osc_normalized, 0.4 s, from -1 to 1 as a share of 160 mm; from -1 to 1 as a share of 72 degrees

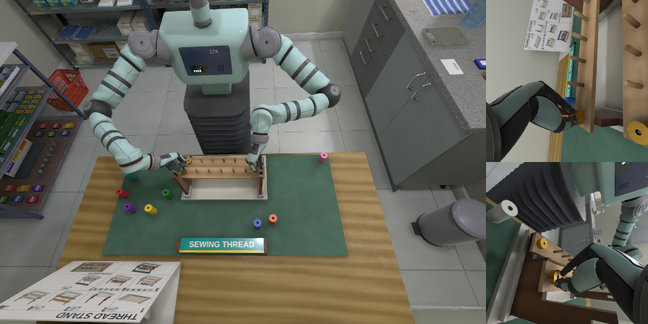R 445 -109 146, 22 36 -91, -80 60 5, 1, tips 12 28 105, 14 47 104, 5 37 62. L 445 196 145, 28 32 -91, -82 58 -5, 0, tips 9 -30 104, 13 -49 106, 5 -37 62. Base. Camera 830 178 913, -48 -5 -88, -1 100 -5

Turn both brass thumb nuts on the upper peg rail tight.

[-0.006, 0.006, 0.002, -0.008, -0.009, -0.628, 0.94, 0.000, 0.000, 0.000, -0.002, 0.012, 0.008, 0.000, 0.000, 0.000, -0.012, 0.008, -0.005, -0.003, -0.002, -0.589, 0.94, 0.025, 0.005, 0.003, 0.000, 0.000, 0.000, 0.000, 0.000, 0.000, 0.000, 0.000, 0.000]
